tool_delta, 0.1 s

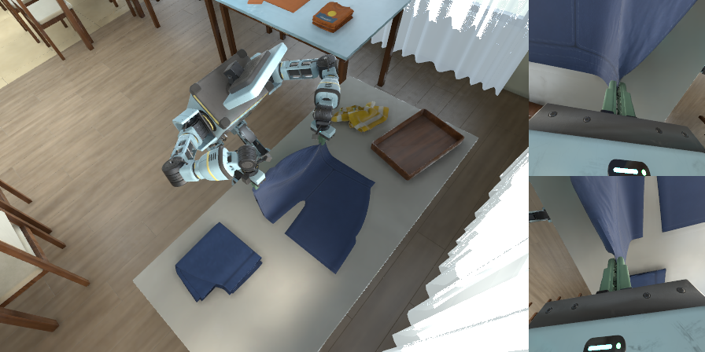R -171 1188 698, 2 100 -2, 73 -3 -69, 3. L 140 1294 989, -1 100 0, -72 0 69, 4. Base. Camera 1404, -9 84 53, 99 11 0

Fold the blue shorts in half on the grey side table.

R500526488498500500497 L500490491500500500496
